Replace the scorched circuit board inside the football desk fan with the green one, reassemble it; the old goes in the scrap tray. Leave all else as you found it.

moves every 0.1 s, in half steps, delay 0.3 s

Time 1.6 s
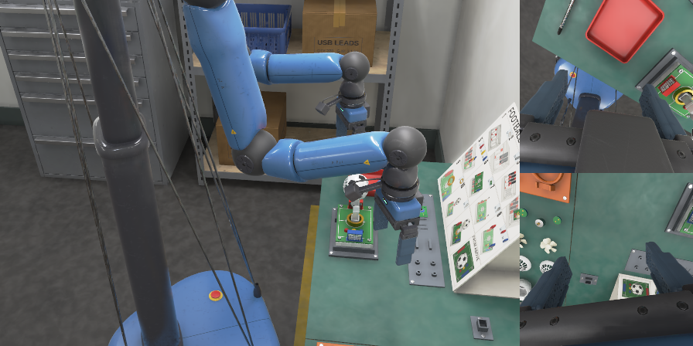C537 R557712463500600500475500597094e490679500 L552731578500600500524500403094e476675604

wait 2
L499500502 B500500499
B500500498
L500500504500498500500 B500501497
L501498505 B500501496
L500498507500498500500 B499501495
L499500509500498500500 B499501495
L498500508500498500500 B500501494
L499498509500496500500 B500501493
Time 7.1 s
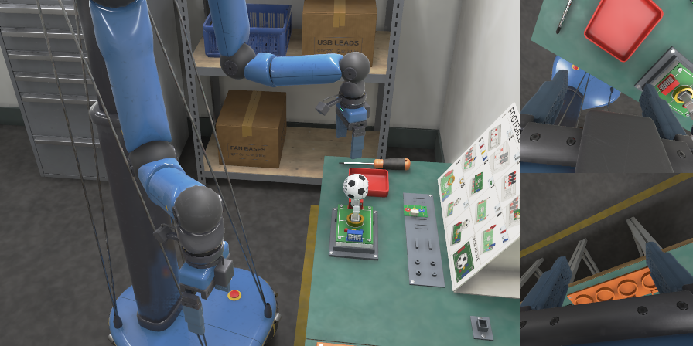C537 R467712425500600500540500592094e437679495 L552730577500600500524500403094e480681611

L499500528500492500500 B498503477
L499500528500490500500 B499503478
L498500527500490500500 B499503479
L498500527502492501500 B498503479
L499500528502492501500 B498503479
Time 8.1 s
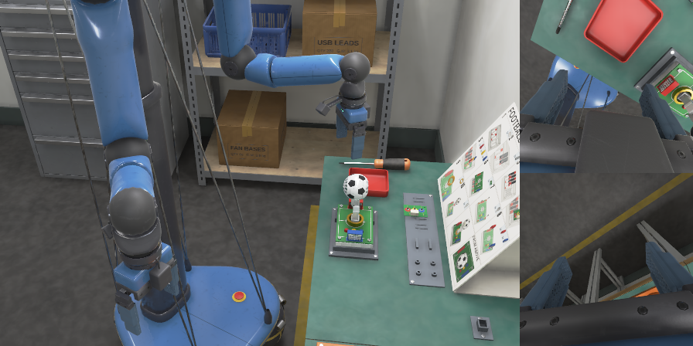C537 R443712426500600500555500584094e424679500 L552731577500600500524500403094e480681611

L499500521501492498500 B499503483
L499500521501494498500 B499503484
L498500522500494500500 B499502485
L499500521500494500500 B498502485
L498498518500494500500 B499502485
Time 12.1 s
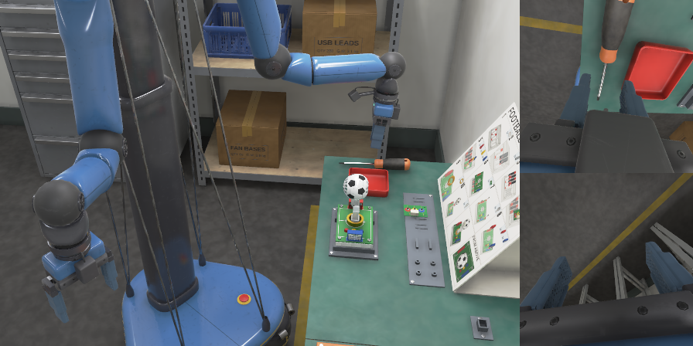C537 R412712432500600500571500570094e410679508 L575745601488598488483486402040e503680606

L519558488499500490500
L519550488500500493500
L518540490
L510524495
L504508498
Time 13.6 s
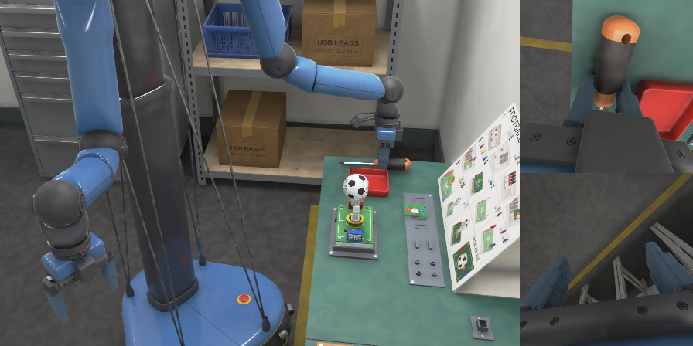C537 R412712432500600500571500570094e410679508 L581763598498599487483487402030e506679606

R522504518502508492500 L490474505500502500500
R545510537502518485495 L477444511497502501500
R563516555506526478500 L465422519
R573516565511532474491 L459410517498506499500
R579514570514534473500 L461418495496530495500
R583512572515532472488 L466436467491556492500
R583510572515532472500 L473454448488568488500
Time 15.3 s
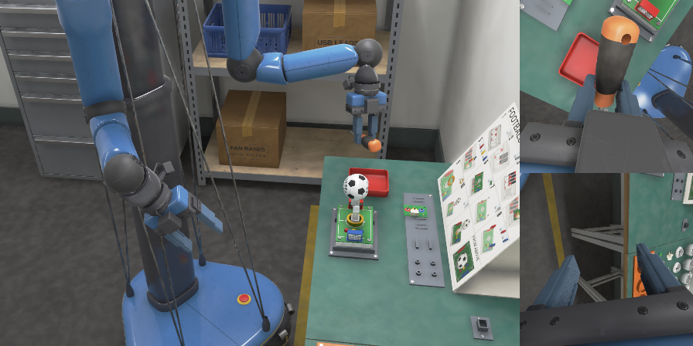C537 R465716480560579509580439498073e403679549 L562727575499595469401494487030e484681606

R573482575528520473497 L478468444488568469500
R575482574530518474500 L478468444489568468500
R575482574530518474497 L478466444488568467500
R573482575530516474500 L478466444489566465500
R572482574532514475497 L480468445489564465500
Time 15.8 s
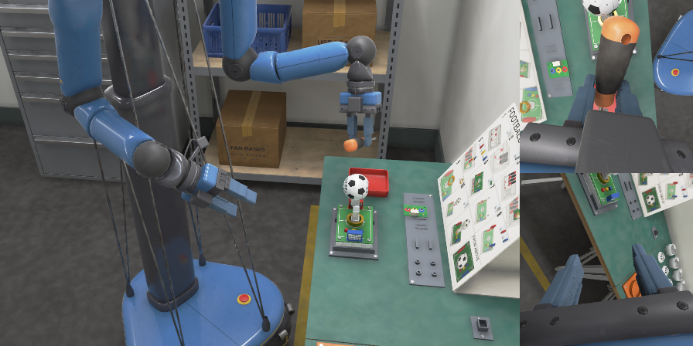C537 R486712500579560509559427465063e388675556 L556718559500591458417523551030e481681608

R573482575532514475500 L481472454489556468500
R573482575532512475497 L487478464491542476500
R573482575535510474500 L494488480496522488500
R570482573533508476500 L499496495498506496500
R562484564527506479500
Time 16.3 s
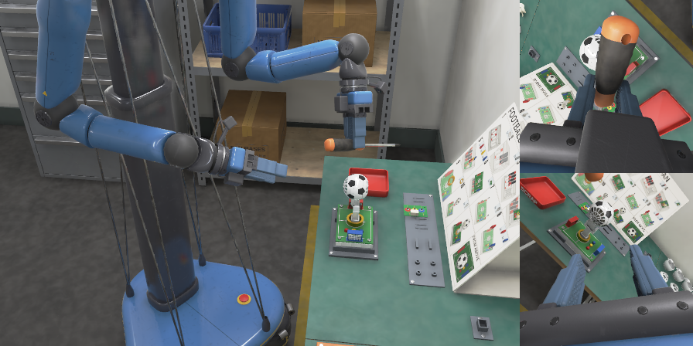C537 R506707521592537510535431436057e377675542 L550709545501586449472549583030e481681609

R547486550522504483500
R524490529
R506496509504500498497
R499498502500500500497
hold
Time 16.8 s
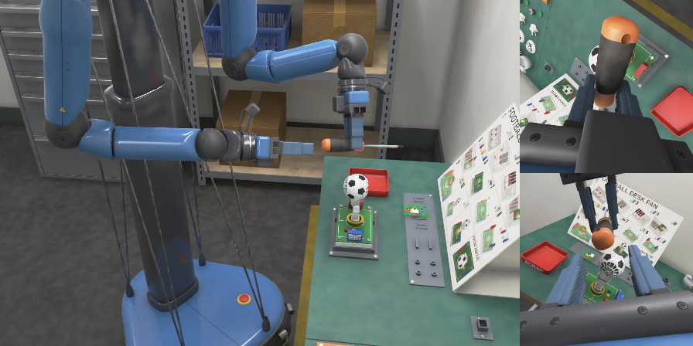C537 R522704538598516511518446418054e387678529 L549708542500585447483552584030e481681609

hold
hold
R500500500500500500500
hold
hold
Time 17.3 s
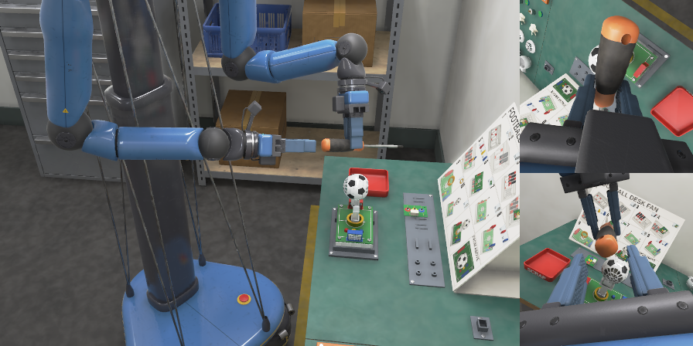C537 R524703540598513511516448416051e388679529 L549708542500585447483552584030e481681609

R521500504
R544502508500498500500
R556504508
R559506508
R555508506
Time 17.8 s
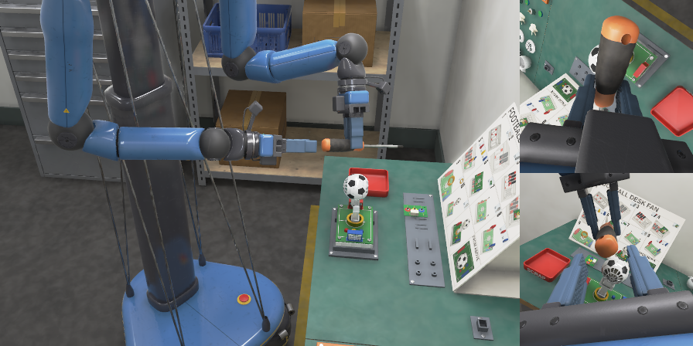C537 R525703540599513511516448416051e390679529 L549708542500585447483552584030e481681609

R545506504
R527504502
R509502501
hold
R500498500
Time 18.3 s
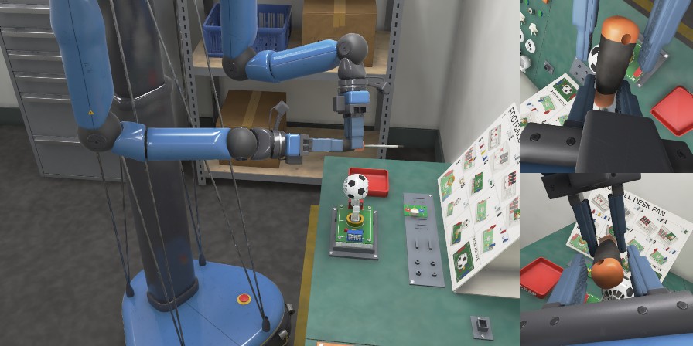C537 R539705542598513512517448416051e404681530 L549708542500585447483552584030e481681609

R500498500500500500460
R501500498500500500460
R501500498500500500460
R500500500500500500460
R499500502500500500466
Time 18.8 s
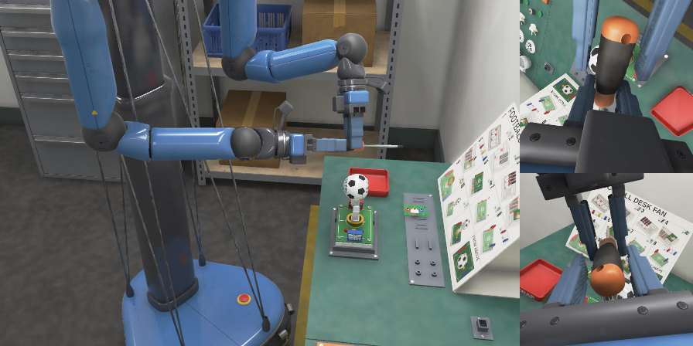C537 R542705543598513512517448416051e406681530 L549708542500585447483552584030e481681609

hold
hold
hold
L500498500500500500523
hold
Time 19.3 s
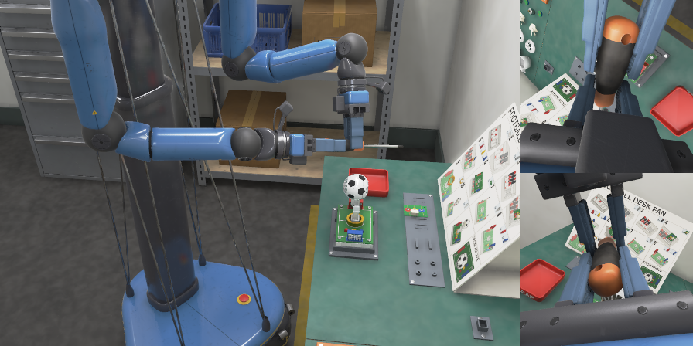C537 R542705542598513512517448416033e406681530 L549708542500585447483552584030e481681609

hold
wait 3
L500500500
hold
L500488507
L499466521
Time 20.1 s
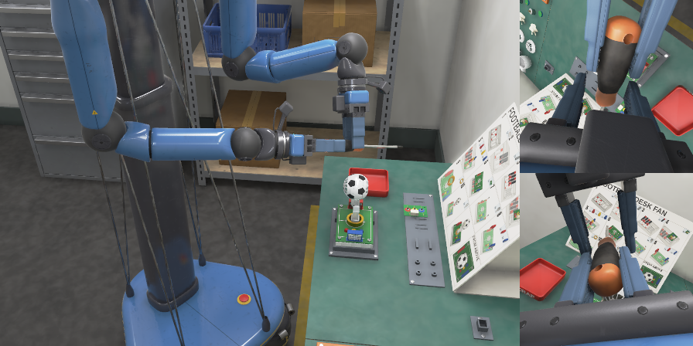C537 R542705543598514512517448416033e406681530 L549707542500585447483552584051e481681609

L501454536502492504500
L505454550504480512500
R501496505499498502500 L506472548506472518504
R503498507499498509500 L506498532507470519500
R503500499499500513500 L507514519508472517500
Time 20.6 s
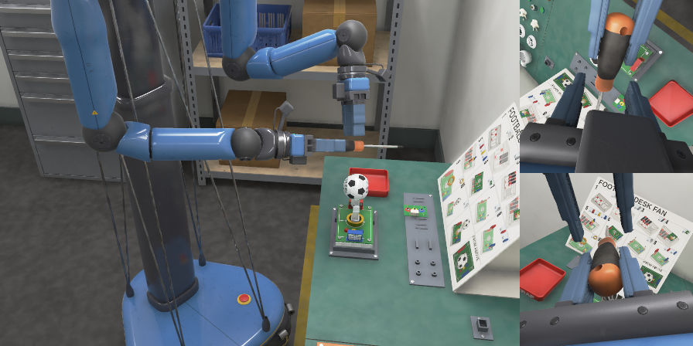C537 R542705542598514512517448416033e406681530 L549700548501586448478551583053e481681608

R502500497496502514500 L507518516508472514500
R503500499496502514500 L508518517507470516503
R505500503495500527500 L510524525508458521500
R505502503493498542500 L512534533512444526504
R506502501491498549500 L515538537514436527500
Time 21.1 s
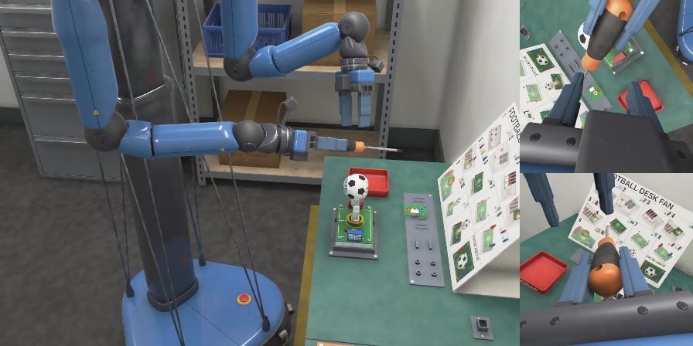C537 R543705543596524512523448417033e407681530 L551701556501589454448540576060e482681608

R508500502490498550500 L517540538514434527503
R505500503489498552500 L517540538515434525500
R502500504491498553500 L517538538514434523503
R501498503492496551500 L515536540514432523500
R501498503492496551500 L515536540514432520503
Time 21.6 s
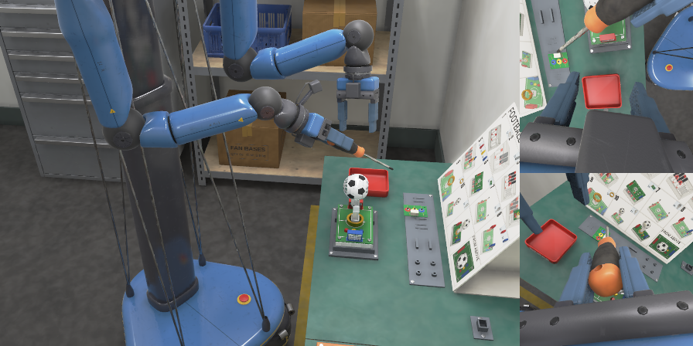C537 R544705543578561509544456422033e417681531 L555711565500594465408514537067e482681607

R501496503492496551500 L517538538515432518500
R499494502491496553500 L515538537514430516503
R499494502493496554500 L517538538515430514500
R498494503495496551500 L514538539516430512503
R499502502496498542500 L515536537515430509500
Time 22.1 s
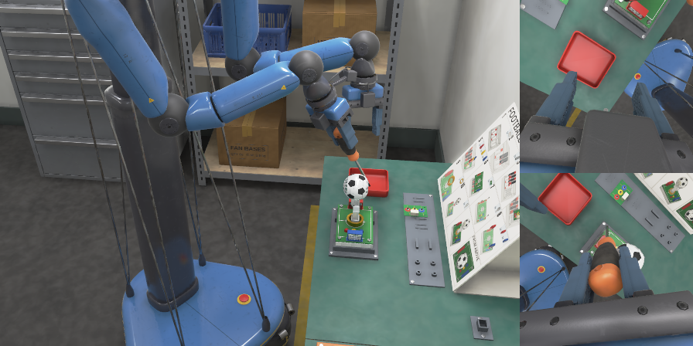C537 R545705544544590505562474426033e443675533 L559720575500597477402495480073e483681607

R499510502496498530500 L514536539514430508504
R497510501498498515500 L515536540513428506500
R497508501 L515534537514430504500
R498506499 L512530531512440503500
L509524524509452501500
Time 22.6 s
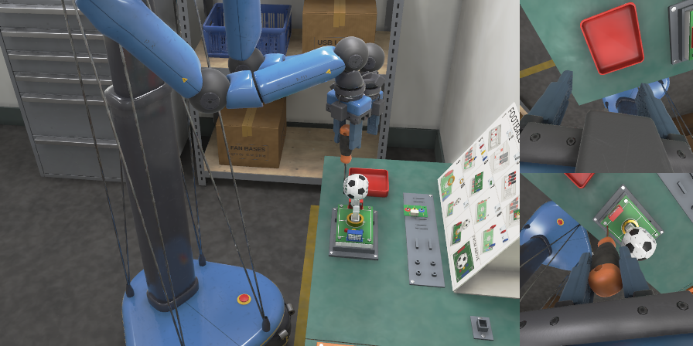C537 R545706544502600500570499429033e466662536 L564731586500600490438492422083e485681606

R500500500 L505514515505472499500
hold
hold
hold
L500498500500500500500
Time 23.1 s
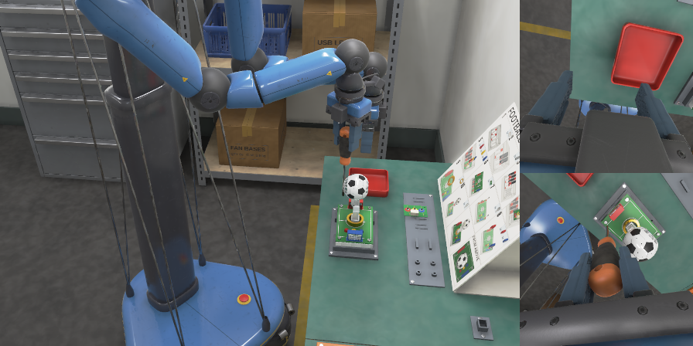C537 R545707544500600500570500429033e466661536 L567739593500600500484500401083e488681606

hold
R499512502
R497526505499500502500
R495528504
R499524502
R500520500
R500514500501494498500
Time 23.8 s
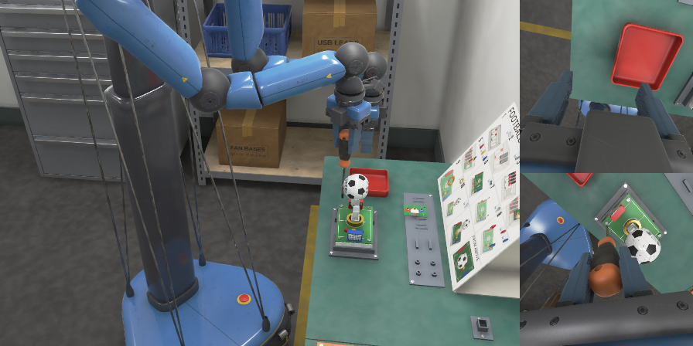C537 R544710545500600500570500429033e466662536 L567739593500600500484500401083e488681606

R498516499500456500500
R498518499500410500500
R498512499502388501500
R497510498502384501500
R497510498503382499500
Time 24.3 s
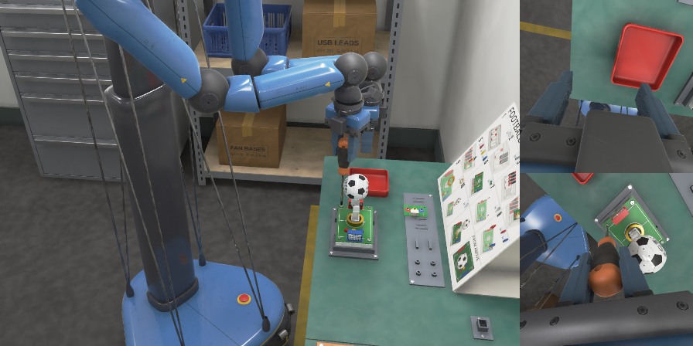C537 R544716545500600500580500440033e465662536 L567739593500600500484500401083e488681606

R497510498502382501500
R498510499502384501500
R498510499502384501500 L500500500
R498510499502382501500
R499510497502382501500
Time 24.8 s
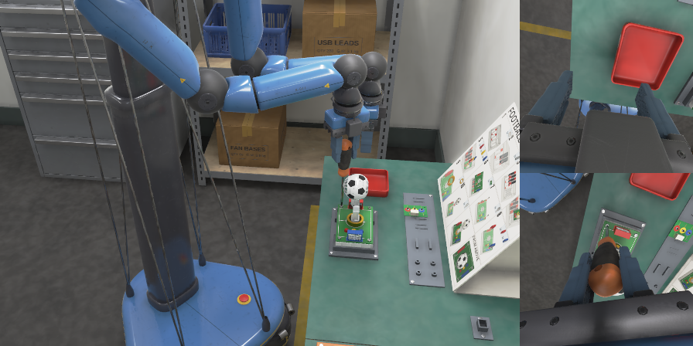C537 R544716545500600500590500544033e465662536 L567739593500600500484500401083e488681606

R499510497502382501500
R499510497502384501500
R501510498500384500500
R500510500500382500500
R500510500500384500500
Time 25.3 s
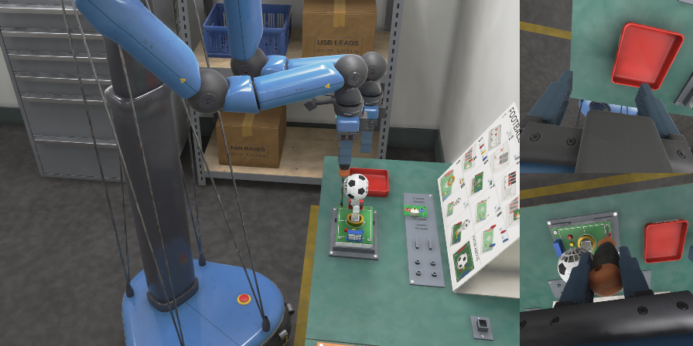C537 R544716544500600500499500600033e465662536 L566739593500600500484500401083e487681606

R500510500500384500500
R500510500500382500500
R500510500500382500500
R500510500500384500500
R500510500500384500500
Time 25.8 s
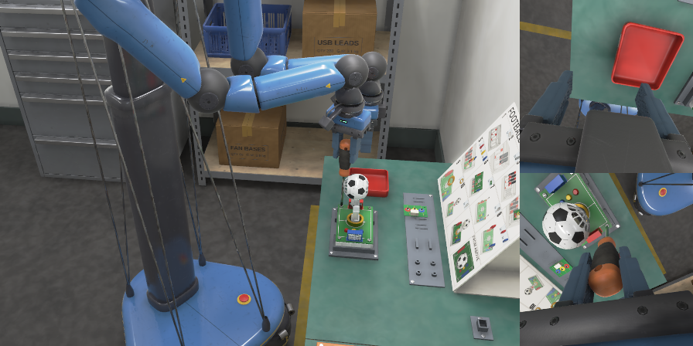C537 R545716544500600500410500543033e465662536 L566739593500600500484500401083e487681606

R499510502500384500500
R499510502500388500500
R500510500500428500500
R500510500500474500500
hold
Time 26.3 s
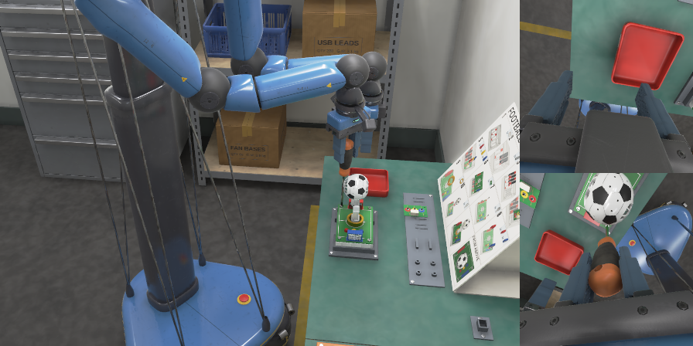C537 R545716545500600500422500438033e466661536 L566739593500600500484500401083e487681606

hold
R498498499500510500500
R499490497500524500500
R501488498500554500500
R501494498500584500500
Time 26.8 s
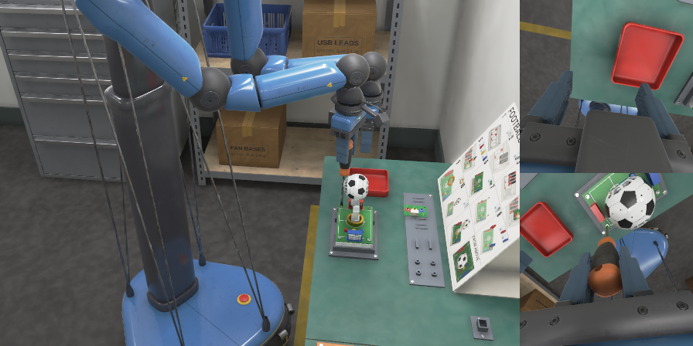C537 R545716545500600500446500416033e466661536 L566739593500600500484500401083e487681606

R498498499500602500500
R497498498500612500500
R497498498500616500500
R499500497500616500500
R499500497499616502500
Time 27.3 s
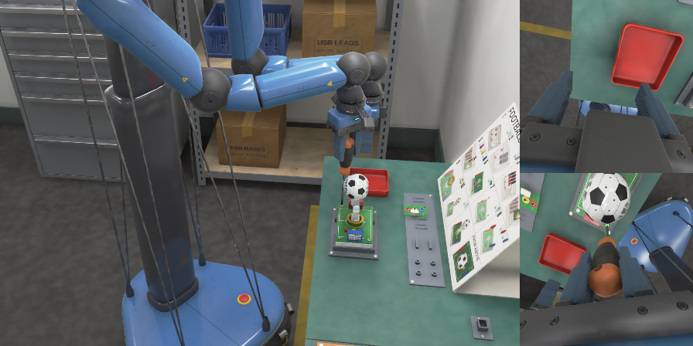C537 R545714544500600500408500461033e466662536 L567739593500600500484500401083e487681606

R498498499499616502500
R497498501500616500500
R496500502500616500500
R497500501500618500500
R497498501500618500500
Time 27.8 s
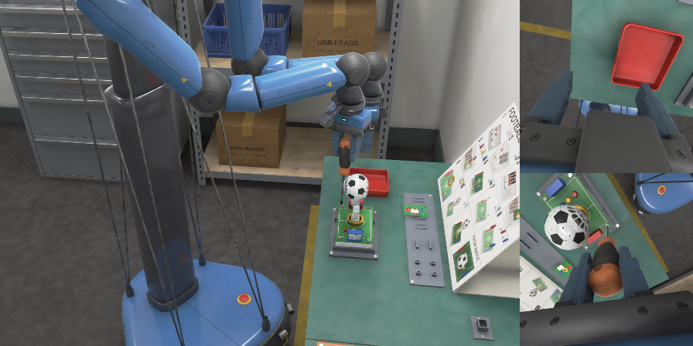C537 R545714544500600500425500566033e466662536 L567739593500600500484500401083e487681606

R497498501499616502500
R499500502499616502500
R499500502500618500500
R498498503498618499500
R499498502498616499500
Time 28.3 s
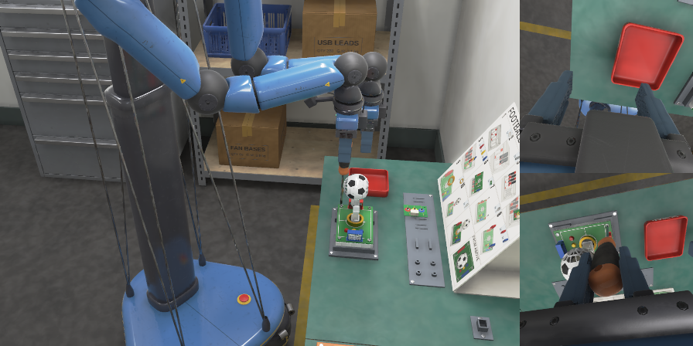C537 R544714544500600500526500597033e465662536 L567739593500600500484500401083e487681606

R501498503500616500500
R501500503500616500500
R502500501500618500500
R502500501500618500500
R502500501500600500500
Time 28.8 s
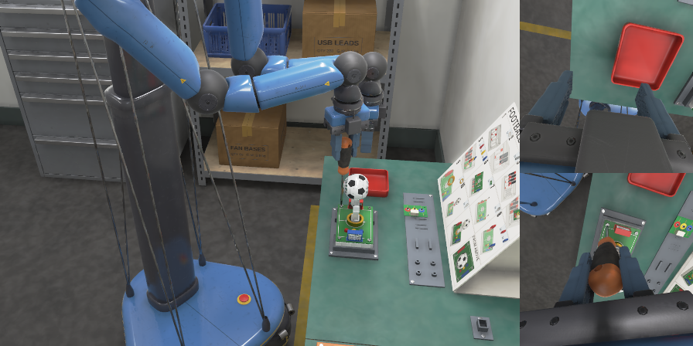C537 R544714545500600500598500518033e465662536 L567739593500600500484500401083e487681606

R499508502500518500500
R497516501500428500500
R498512499500390500500
R497508498500384500500
R497508498501382498500
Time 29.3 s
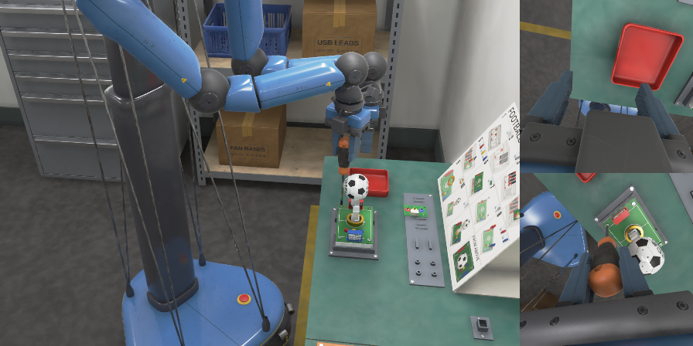C537 R544715545500600500578500438033e465662536 L567739593500600500484500401083e487681606

R498508496502382501500
R499508497502382501500
R499508497500382500500
R499508497500382500500
R499508497500382500500
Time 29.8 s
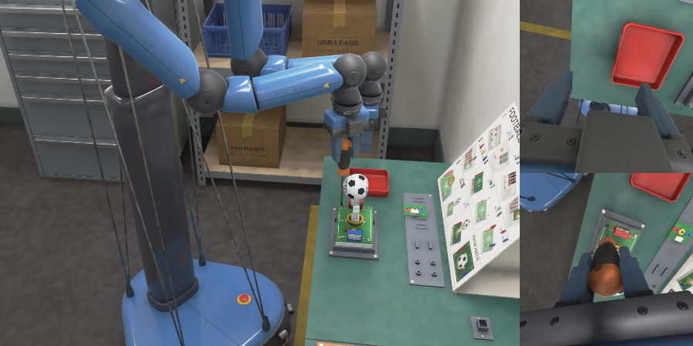C537 R544716545500600500589500546033e465662536 L566739593500600500484500401083e487681606

R499508497500382500500
R501508498500382500500
R501508498500384500500
R501508498500384500500
R501508498500382500500
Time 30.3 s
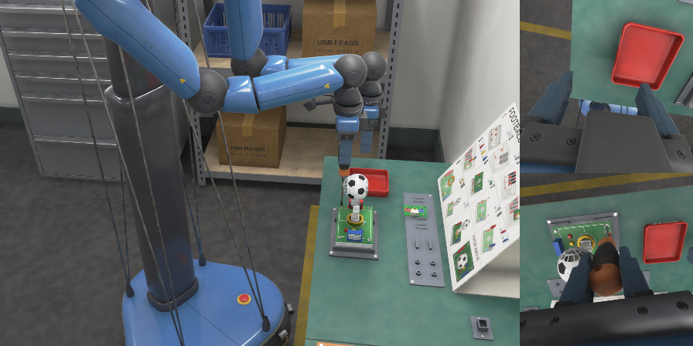C537 R544716544500600500497500600033e465662536 L566739593500600500484500401083e487681606

R503506499500382500500
R502506501500382500500
R502506501500382500500
R500506500500382500500
R500506500500382500500
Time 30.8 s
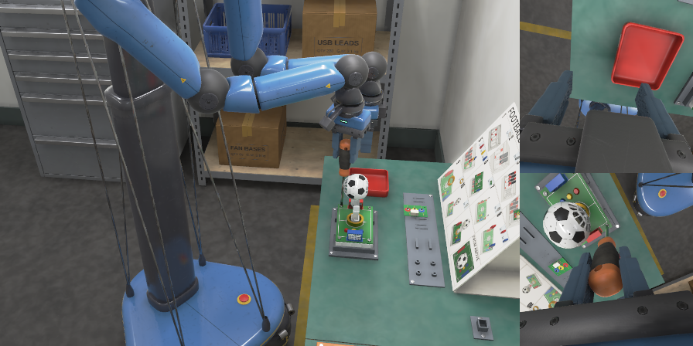C537 R545716544500600500409500541033e465662536 L566739593500600500484500401083e487681606

R499506502500384500500
R499506502500390500500
R498506499500430500500
R498506499
hold
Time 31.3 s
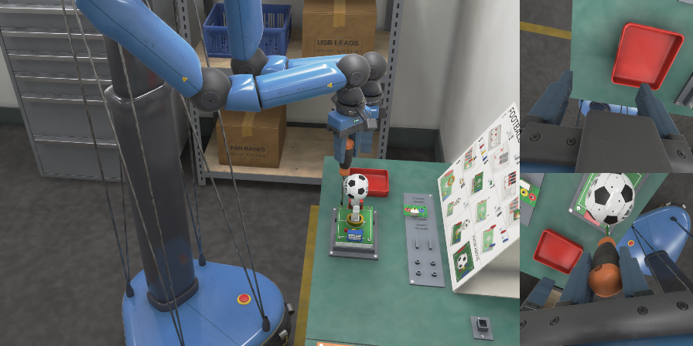C537 R545716545499600500417500445033e466661536 L567739593500600500484500401083e487681606

hold
R498498499500508500500
R499490497500522500500
R501488498500554500500
R501494498500584500500
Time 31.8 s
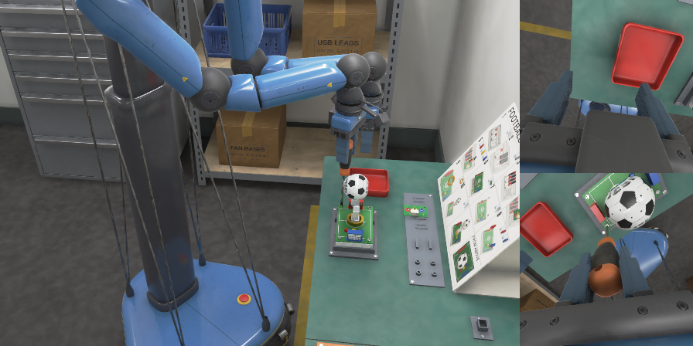C537 R545716545500600500446500416033e466661536 L567739593500600500484500401083e487681606

R498498499500602500500
R498498499500612500500
R498498496499616502500
R498498496499616502500
R498500499498616499500
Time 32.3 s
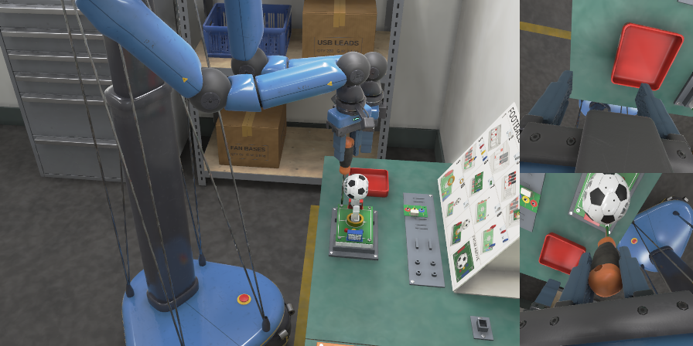C537 R545714544500600500408500461033e466662536 L567739593500600500484500401083e487681606

R497500501498616499500
R497500501500616500500
R497498501500618500500
R497498501500618500500
R497500501500616500500
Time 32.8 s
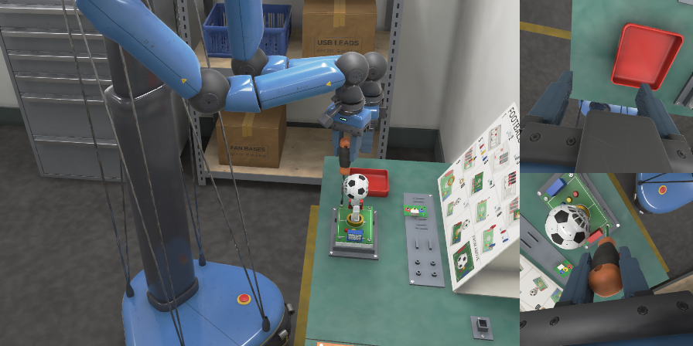C537 R545714544500600500424500565033e465662536 L567739593500600500484500401083e487681606

R497500501500616500500
R499498502500618500500
R498498503500618500500
R498498503500616500500
R501500503500616500500
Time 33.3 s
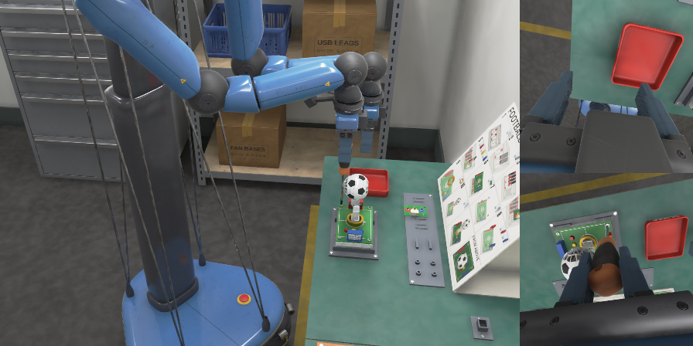C537 R544714544500600500526500597033e465662536 L567739593500600500484500401083e487681606

R501500503500618500500
R501498503500618500500
R502498501500616500500
R502498501500616500500
R502502501500602500500
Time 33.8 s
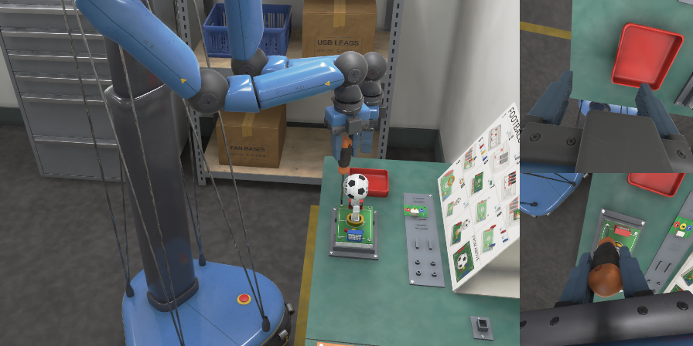C537 R544714545500600500598500518033e465662536 L567739593500600500484500401083e487681606

R500510500500518500500
R498516499500428500500
R497512498500390500500
R497508498501384498500
R497508498501384498500
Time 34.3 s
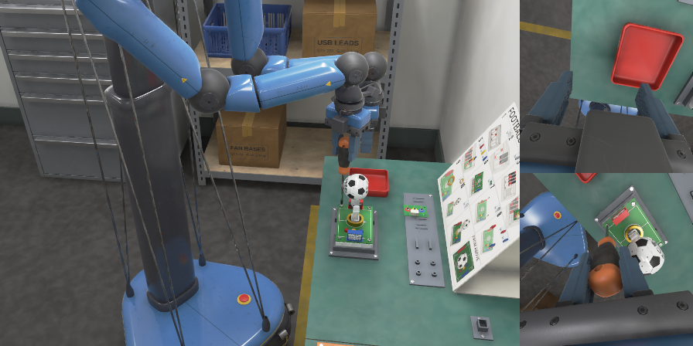C537 R544715545500600500578501438033e465662536 L567739593500600500484500401083e487681606

R498508499500382500500
R499508497500382500500
R499508497500382500500
R499508497500382500500
R499508497500382500500
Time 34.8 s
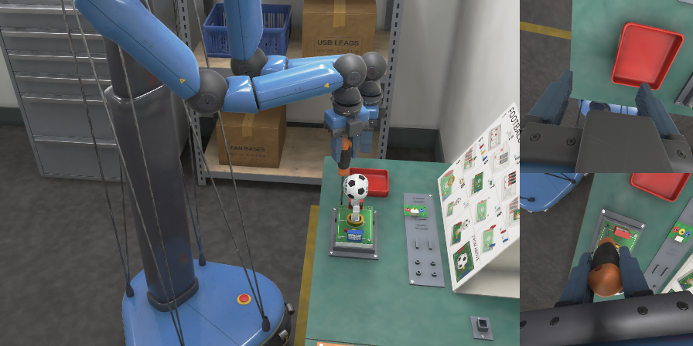C537 R544716545500600500589500546033e465662536 L566739593500600500484500401083e487681606

R500508496500382500500
R502508497500382500500
R501508498500382500500
R501508498500382500500
R501508498500382500500
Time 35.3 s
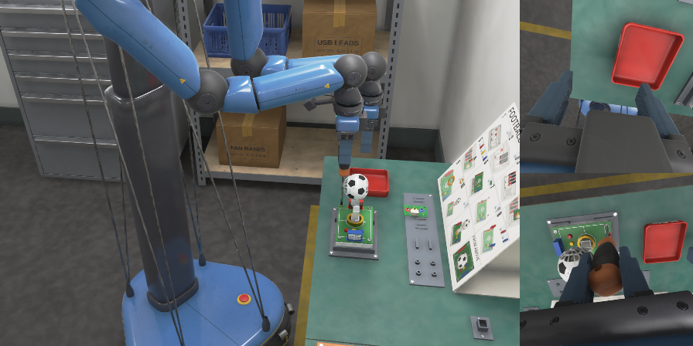C537 R544716544500600500497500600033e465662536 L566739593500600500484500401083e487681606

R501508498500384500500
R500508500500382500500
R500508500498382499500
R499508502498382499500
R500508500500382500500
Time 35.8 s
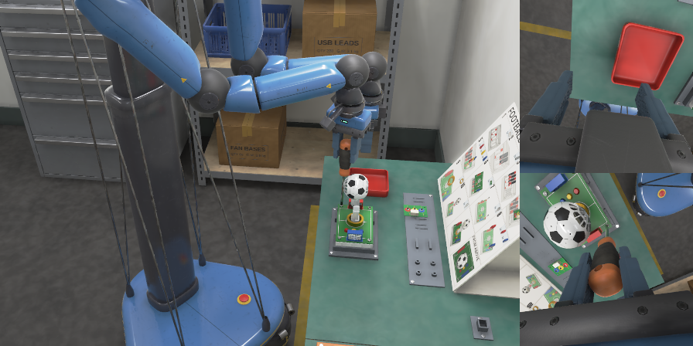C537 R545716544500600501414500551033e466662536 L567739593500600500484500401083e487681606

R500508500500382500500
R499508502500392500500
R499508502500432500500
R498508499500476500500
hold
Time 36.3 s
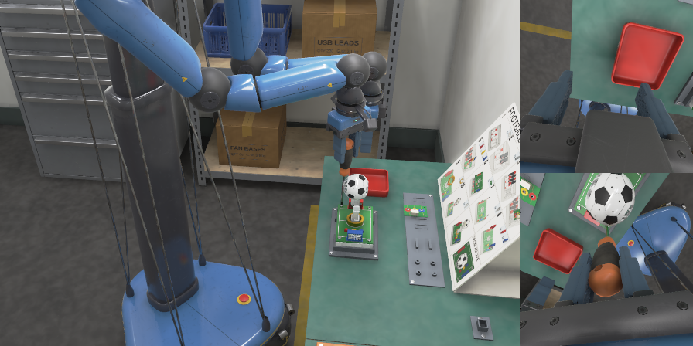C537 R545715544500600500423500436033e466661536 L566739593500600500484500401083e487681606

hold
R498496499500510500500
R499484497500524500500
R501482498500552500500
R501486498498582499500
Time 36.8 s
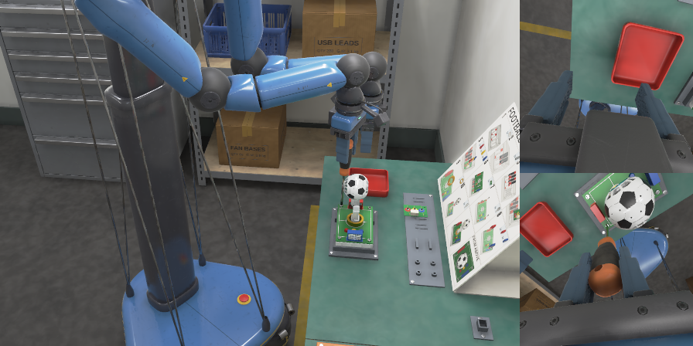C537 R545715545500600500446500416033e466661536 L566739593500600500484500401083e487681606

R498488499500602500500
R498488499500612500500
R498488499499616502500
R498488499499616502500
R498488499500616500500
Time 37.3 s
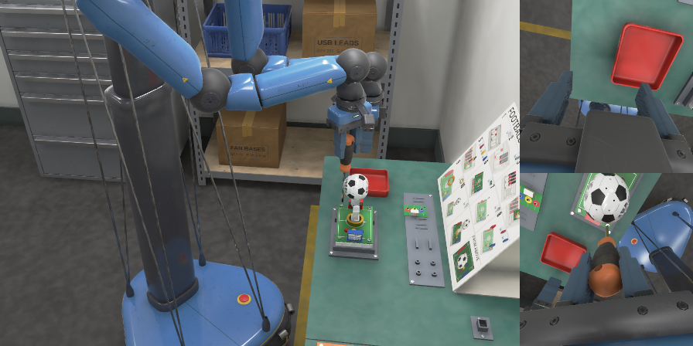C537 R545712544500600500408500461033e466662536 L567739593500600500484500401083e487681606

R497488498500616500500
R497490498500618500500
R497488501500618500500
R497488501499616502500
R497490501499616502500
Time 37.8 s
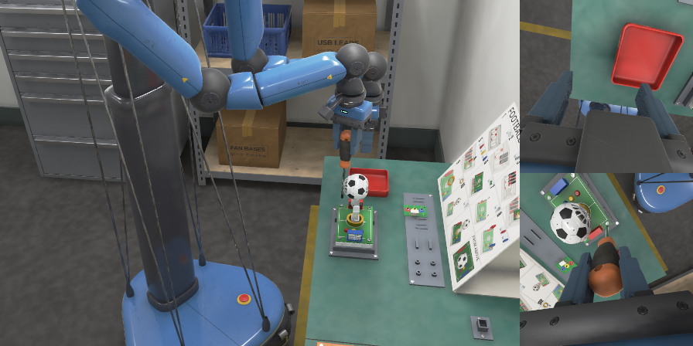C537 R545709544500600500417500556033e466662536 L567739593500600500484500401083e487681606

R499490502500616500500
R498488503500618500500
R498492503500618500500
R499496502498616499500
R499498502500616500500
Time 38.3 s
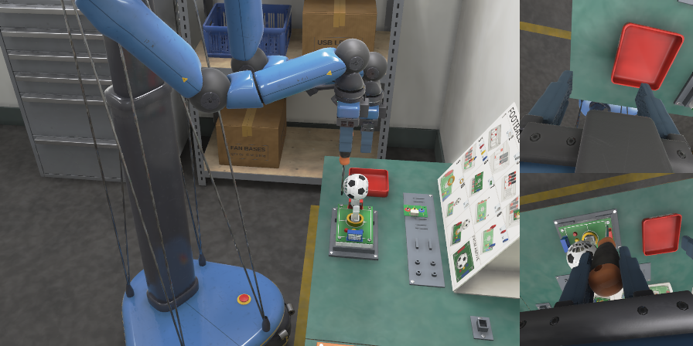C537 R544706544500600500526500597033e466661536 L567739593500600500484500401083e487681606

R501500503500616500500
R502502501500618500500
R502504501500618500500
R501506503500616500500
R501506503500608500500
